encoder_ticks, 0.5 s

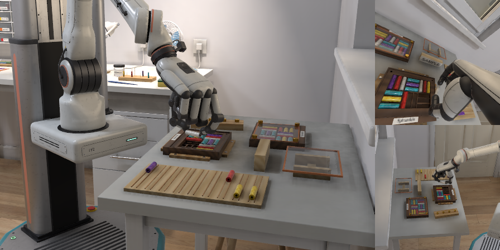R joints 7 0 121 12 27 -35, 600 -19 57, 1 -1 -100, 99 10 1, 21, tips 24 37 155, 24 95 157, 9 64 89, -14 61 80, -31 59 72. Torso joints 313. Base. Camera 1339 -787 377, -68 68 -27, 71 71 1
2129,2049,3426,2184,2353,1650,21,24,37,155,24,95,157,9,64,89,-14,61,80,-31,59,72,313,0,0,2048

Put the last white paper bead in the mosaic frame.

2127,2009,3489,2400,2457,1216,5,24,44,153,25,88,154,9,64,89,-14,61,79,-30,58,73,313,0,0,2048
